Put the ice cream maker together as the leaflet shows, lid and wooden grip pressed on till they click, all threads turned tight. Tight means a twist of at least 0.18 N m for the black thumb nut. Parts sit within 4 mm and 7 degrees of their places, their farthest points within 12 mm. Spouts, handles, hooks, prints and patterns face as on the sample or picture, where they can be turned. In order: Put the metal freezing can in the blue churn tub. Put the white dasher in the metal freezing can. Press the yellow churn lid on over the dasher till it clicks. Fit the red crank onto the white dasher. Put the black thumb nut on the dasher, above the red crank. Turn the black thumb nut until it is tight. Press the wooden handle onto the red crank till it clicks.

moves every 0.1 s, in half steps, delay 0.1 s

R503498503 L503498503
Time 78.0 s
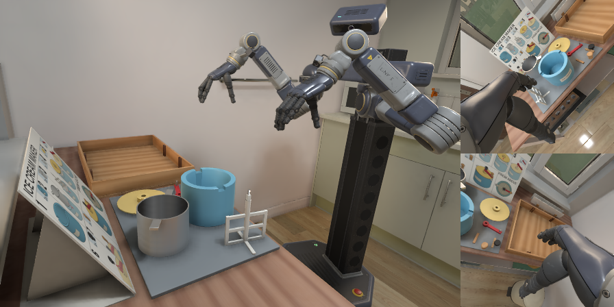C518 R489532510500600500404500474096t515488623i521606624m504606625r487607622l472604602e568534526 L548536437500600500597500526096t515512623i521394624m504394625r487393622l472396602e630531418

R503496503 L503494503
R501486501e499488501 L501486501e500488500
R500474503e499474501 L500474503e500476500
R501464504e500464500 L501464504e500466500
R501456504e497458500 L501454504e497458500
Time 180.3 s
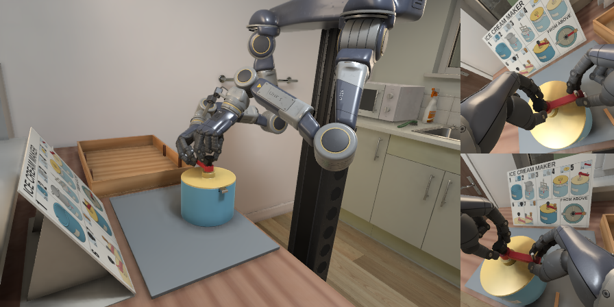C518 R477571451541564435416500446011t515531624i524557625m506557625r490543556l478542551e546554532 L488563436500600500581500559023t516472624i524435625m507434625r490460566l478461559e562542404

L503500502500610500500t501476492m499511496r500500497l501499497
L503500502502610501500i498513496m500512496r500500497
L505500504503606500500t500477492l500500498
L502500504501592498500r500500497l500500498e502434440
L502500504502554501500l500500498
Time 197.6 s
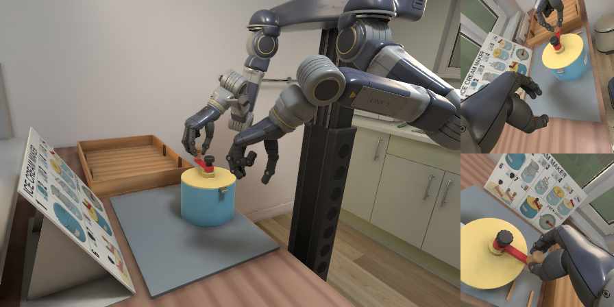C518 R478564451494600498416494446014t515532624i523560626m506561626r490543556l478542551e513555533 L515555389500600500588500453041t515481624i523425626m506425625r490460566l479461560e611519384

R502504504t501512496i499493497m500494497r500499501l500500501
R502508501t502519493i498490496m500491495
R502512501t503523491i498488495m500489494
R502514501t503525490i498487495m500488495r500501499l500500499
R502518501t504527488i498486494m500487494
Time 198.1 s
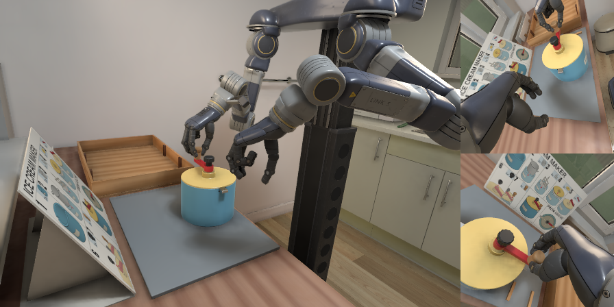C518 R478564451494600497416493446011t515534623i523559625m506560624r490542557l478542552e514555534 L515555389500600500588500453041t515481624i523425626m506425625r490460566l479461560e611519384

R503518502
Ri497486495
hold
hold
hold
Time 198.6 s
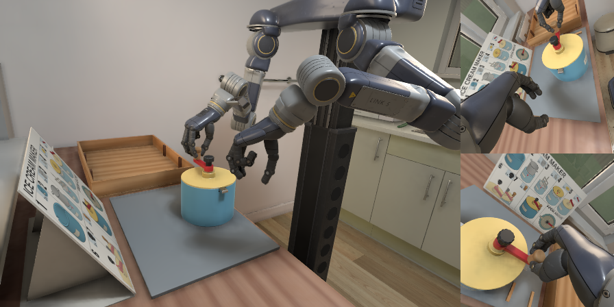C518 R478565451493600497416493446010t514535623i525559625m507561624r490543556l478542551e515555534 L515555389500600500588500453041t515481624i523425626m506425625r490460566l479461560e611519384

R504510501
R503504502
R503498502
R503492502
R503490502
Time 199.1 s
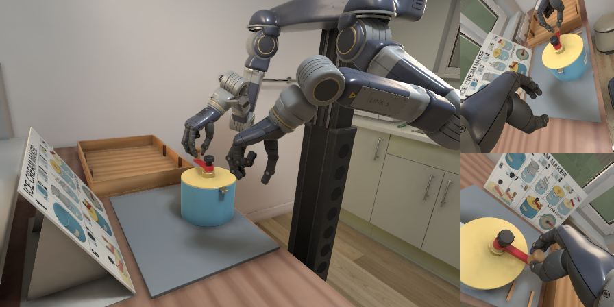C518 R478564451494600498416494446011t514535623i525559625m507561625r490543556l478542551e514555533 L515555389500600500588500453041t515481624i523425626m506425625r490460566l479461560e611519384

R502490504
hold
hold
hold
R499504502t505530486i496483493m498483492
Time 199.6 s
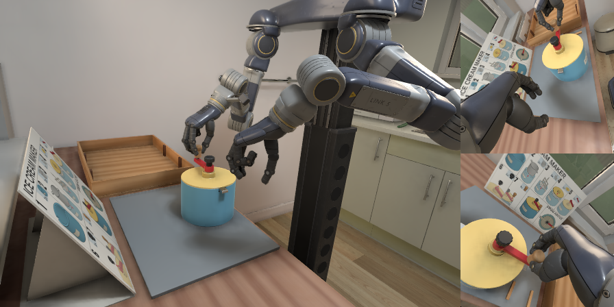C518 R478563451495600498416494445011t514535623i525559625m507561625r490543556l478542551e512555533 L515555389500600500588500453041t515481624i523425626m506425625r490460566l479461560e611519384

R500506503t504525489i497486494m498486494
R500504503t501509497i499495498m500495498
Rt500499500i500501500m501502500
Rt500498500i500503500m501503500
Rt500497500i500504500m501504500
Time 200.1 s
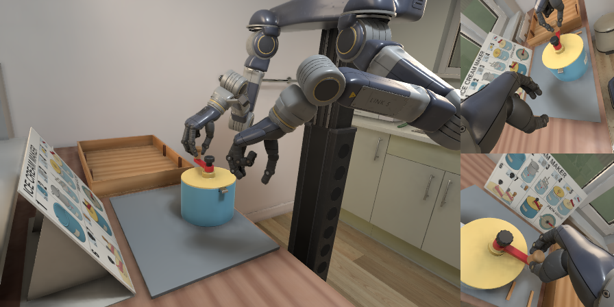C518 R478564451494600498416494446014t514533623i525560625m507563625r490543556l478542551e513555533 L515555389500600500588500453041t515481624i523425626m506425625r490460566l479461560e611519384

Rt500496500i500504500m501504500
Rt500489501i500513500m500511500r500498503l501498504
Rt501490501i499511500m499508500r500499503l500499503
Rr500498506l501498506
Ri499502500l500500503
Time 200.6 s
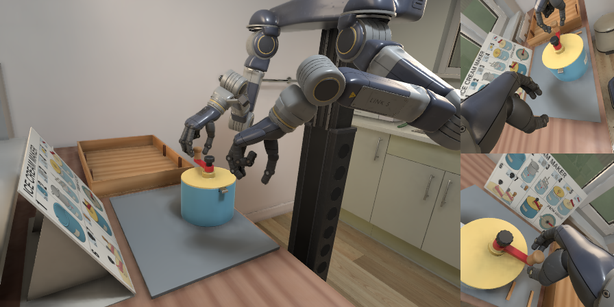C518 R478564451494600498416494446036t515522624i524573625m507573625r490542559l478540554e513555533 L515555389500600500588500453041t515481624i523425626m506425625r490460566l479461560e611519384

R500498503l500500503
R500484503501500498500r500500502l500500502
R500470503501500496500r500500502
R498466503503500492500r500500502
R498468503504500491500t500503500i500496500m500497500r500499503l501499502e442482478
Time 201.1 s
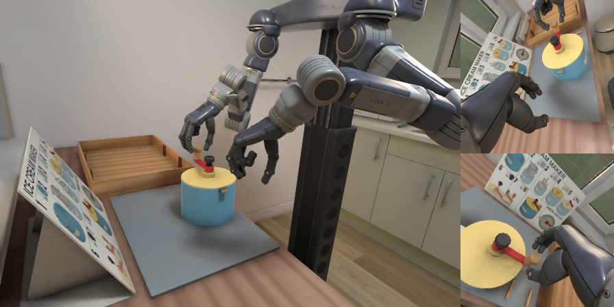C518 R478560451497600498416496446038t515521624i524574625m506573625r490541564l478540558e509554532 L515555389500600500588500453041t515481624i523425626m506425625r490460566l479461560e611519384

R499478502t500511500i500488500m500489500
R500490503i500488500m500489500
Rt500510500i500492500m500490500
Rt500503500i500495500
Rt500502500m500497500
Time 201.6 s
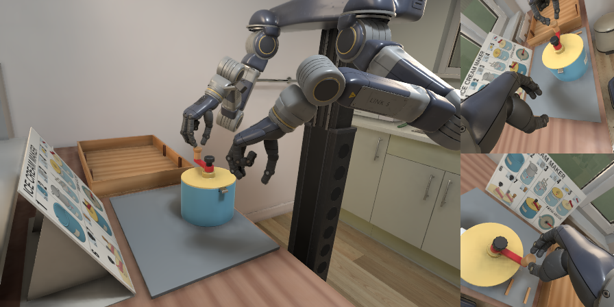C518 R478556451500600500416500445015t515532624i524561625m506561625r490540566l479539560e501552528 L515555389500600500588500453041t515481624i523425626m506425625r490460566l479461560e611519384

Rt500499500i500499500m500499500
Rt501507499i499496499m500496499r500501499l500501499
R500502503t500501500i500499500m500499500
R500506503t501509498i499495499m500496499r500500498l500501498
R500508503t499499501i500502501m500502501r500500501l500500501
R500508503i500502500
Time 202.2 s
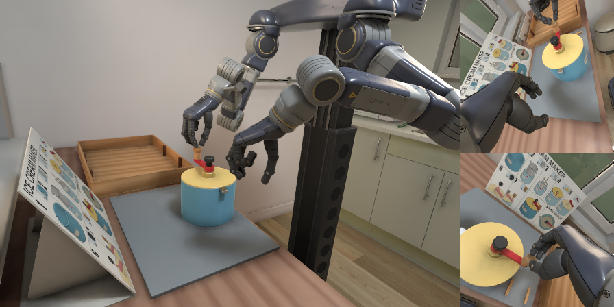C518 R478557451500600500416500445007t516536624i523557625m506558625r490541565l479540559e502552529 L515555389500600500588500453041t515481624i523425626m506425625r490460566l479461560e611519384

R500512503t499496501
R503518502i501503500
R503522502
R503526502m500504503
R503530502502500497500i500500501m500506504
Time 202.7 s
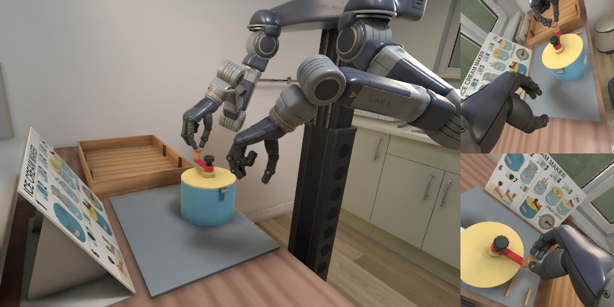C518 R478558451499600499416499446009t515534624i524560625m506555622r490540567l479539560e504553530 L515555389500600500588500453041t515481624i523425626m506425625r490460566l479461560e611519384

R503534502i500499500m501507505
Rt501504499m501505503r500500499l500500499
Rt501508498i499497498m500503502r500500497l500500498
R504532501t501510497i499496498m500501502l501500497
Rt501507499i499497499m500501503r500500497
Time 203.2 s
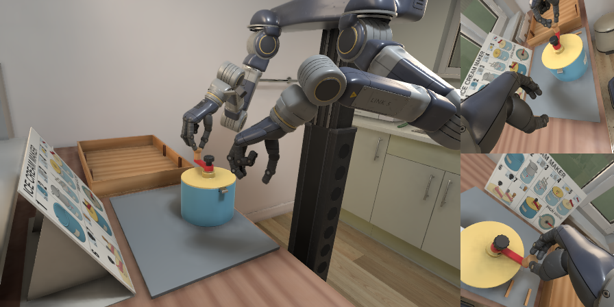C518 R478559451499600499416498446009t515534624i524560625m506556621r490540565l478539559e505553530 L515555389500600500588500453041t515481624i523425626m506425625r490460566l479461560e611519384

R503528502r500500497l501500498
R503520502
R504510501
R503504502t501507498
R503498502
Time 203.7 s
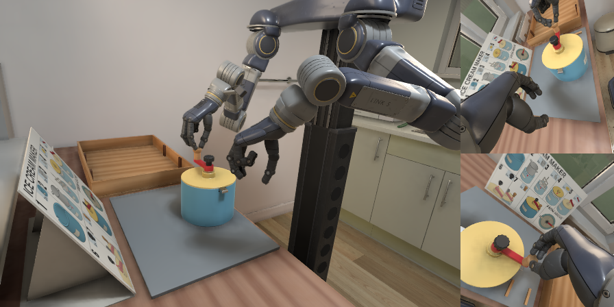C518 R478558451499600500416499446007t514535624i523558625m506557622r491540562l479539556e504553530 L515555389500600500588500453041t515481624i523425626m506425625r490460566l479461560e611519384

R503494502t501501499i500503500m500504502r499500501
R503492502t500490501i500510501m500511502r500500502l500500502
Rt500482502i501515501m500515502r500500504
Rt500483502m500512501r500500502
Rt500490500i500507500r500500502l500500502
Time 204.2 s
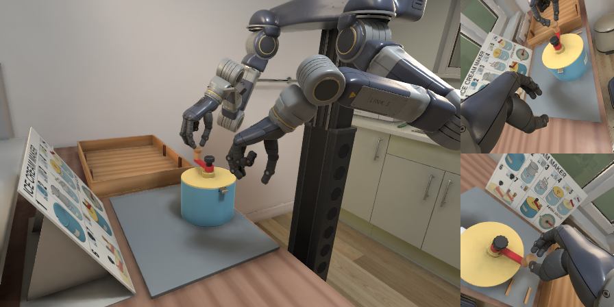C518 R478557451500600500416501446021t515530624i523566625m506567625r490540564l479539558e502552529 L515555389500600500588500453041t515481624i523425626m506425625r490460566l479461560e611519384

hold
hold
R500512503
R502526501
R502530501
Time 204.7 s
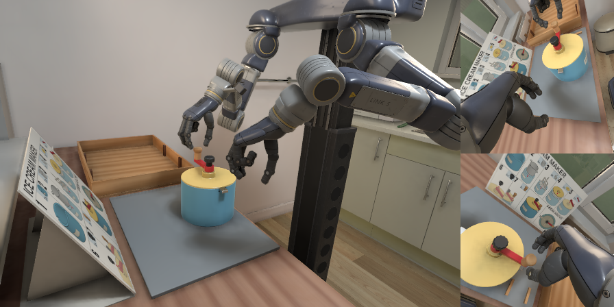C518 R478558451500600500416501446038t515521624i523573625m506573626r490540566l479539559e503552529 L515555389500600500588500453041t515481624i523425626m506425625r490460566l479461560e611519384

R500526503t500504500i500496500m500495499
R500514503t500512500i500488500m500487499
R500506503i500488500
R500502503t500511500i500488500m500489500
R500502503t500503500i500494500m500496500
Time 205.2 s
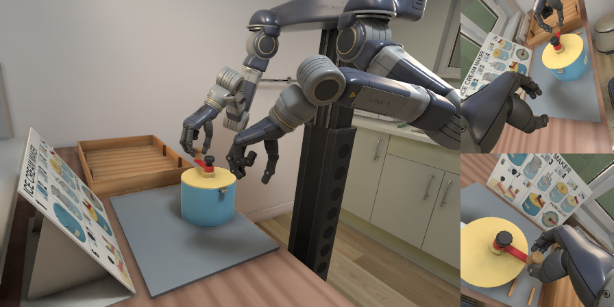C518 R478564451500600500416501446019t515529624i524564626m506562625r490540566l479539559e508554531 L515555389500600500588500453041t515481624i523425626m506425625r490460566l479461560e611519384

Rt500499500i500499500m500500499
Rt501504498i499499498m500499498r500500499l500500499
Rt501510497i499497498m500497498r500500497l500500497
Rt501509497l501500497
Rt500506498r500500497
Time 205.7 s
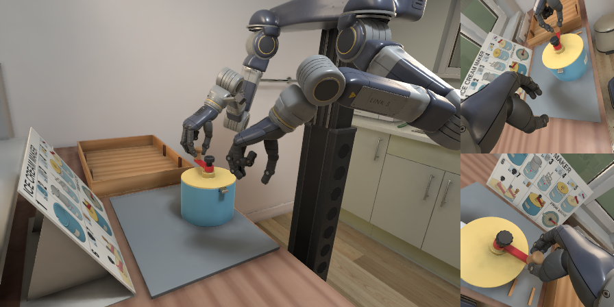C518 R478564451500600500416501446015t515531624i523561625m506561624r490540565l479539558e508554531 L515555389500600500588500453041t515481624i523425626m506425625r490460566l479461560e611519384

Rr500500497l501501498
Rt500505499l500500498
R500496503r500500497l500500498
R500494503r500500497l500500498
R500492503
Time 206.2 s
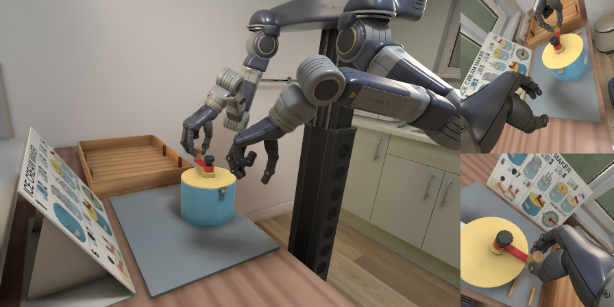C518 R478564451500600500416501446014t515531624i523560625m506560624r491540560l479540554e508554531 L515555389500600500588500453041t515481624i523425626m506425625r490460566l479461560e611519384

R500490503
Rr499501499l500501498
hold
R500498503
Rt500507498r500501499l500501499
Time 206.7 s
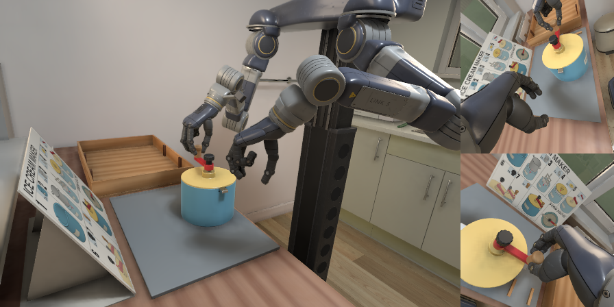C518 R478562451500600500416500446014t515531624i524560625m506560624r490541558l479541552e507554531 L515555389500600500588500453041t515481624i523425626m506425625r490460566l479461560e611519384

Rt501508498i499496499m500496499
Rt501510498i499495499r500501499
R500504503499498502500r500501499
R500510503m500495498
Rt500509497r500501499
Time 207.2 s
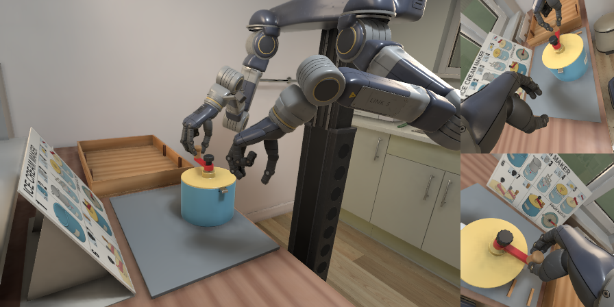C518 R478563451500600500417500445013t515532624i523561626m506561625r490542556l478542551e507554531 L515555389500600500588500453041t515481624i523425626m506425625r490460566l479461560e611519384

R500502503
hold
hold
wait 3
R502500504
hold
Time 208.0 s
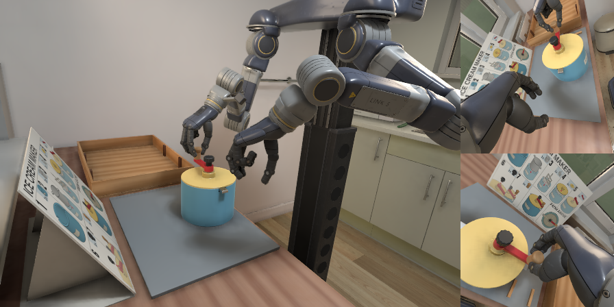C518 R478564451500600500417500445013t515532624i523560625m506560625r490543556l478542551e509554532 L515555389500600500588500453041t515481624i523425626m506425625r490460566l479461560e611519384

hold
Rt500508498
Rt500503499i500498499m500498499
Rt500499500i500501500m500501500
Rt500498500i500502500m500502500
Rt500498500i500504500m500503500
Rt500496500i500504500m500504500
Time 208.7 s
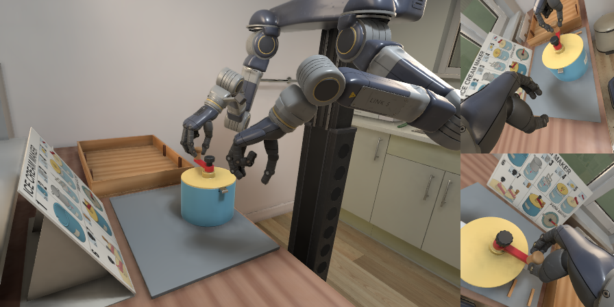C518 R478564451500600500417500445016t515530624i524561625m506561625r490543556l478542551e509554532 L515555389500600500588500453041t515481624i523425626m506425625r490460566l479461560e611519384

Rt500492500i500510500m500509500r500500503l500499503
R500498503t500494500r500499504
Rt500496500i500506500r500498507l501498506
hold
R500492503r500501503l500500503
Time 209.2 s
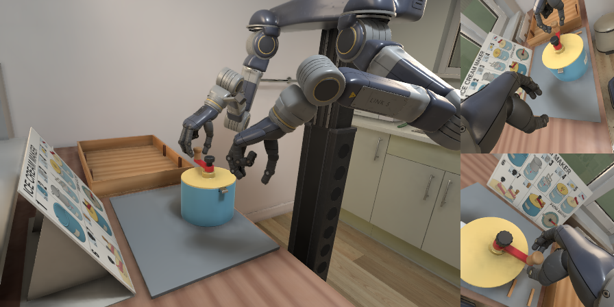C518 R478564451500600500417500445033t515523624i524572625m506571625r490542560l478540554e509554532 L515555389500600500588500453041t515481624i523425626m506425625r490460566l479461560e611519384

R500468503r500500502l500500502e464488489
R499444509t500499500r500500502l500500502
R492432531r500499503
R483430557r500499501
R476438577r500499501
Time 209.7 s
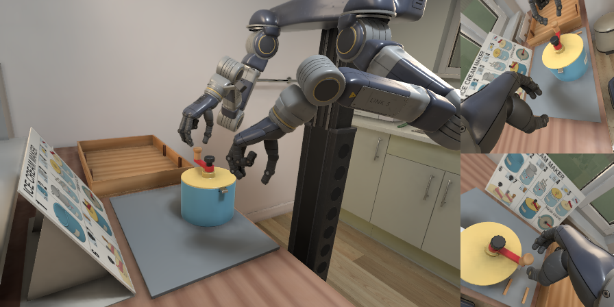C518 R477554453500600500417500445035t515522624i524572625m506571625r490541565l478539559e501552529 L515555389500600500588500453041t515481624i523425626m506425625r490460566l479461560e611519384

R474454580
R479480566
R486502547501500498500
R492506524
R499502509
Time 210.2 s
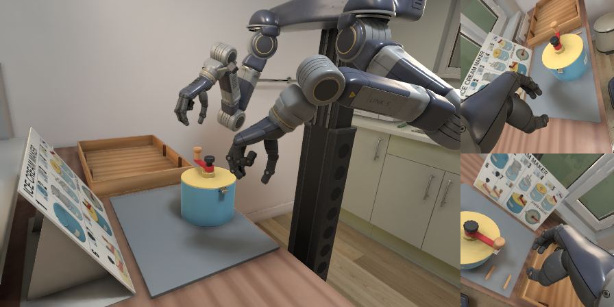C518 R471544471500600500417500445035t515522624i524572625m506571625r490540566l478540559e504552534 L515555389500600500588500453041t515481624i523425626m506425625r490460566l479461560e611519384

hold
hold
hold
hold
hold
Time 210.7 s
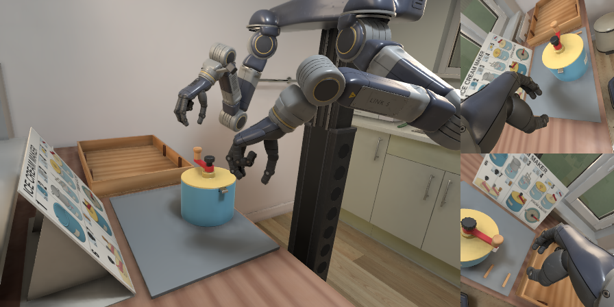C518 R471545471500600500417500445035t515522624i524572625m506571625r490540566l478540559e505553535 L515555389500600500588500453041t515481624i523425626m506425625r490460566l479461560e611519384

hold
hold
hold
R500500503
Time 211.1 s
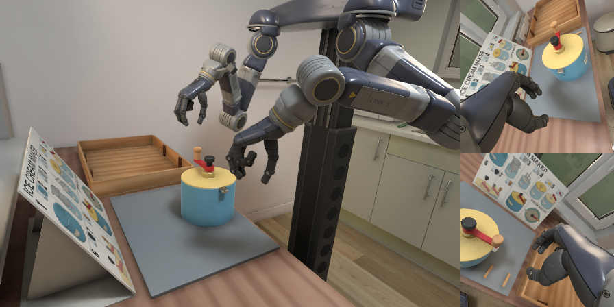C518 R471545471500600500417500445035t515522624i524572625m506571625r490540566l478540559e505553535 L515555389500600500588500453041t515481624i523425626m506425625r490460566l479461560e611519384

done
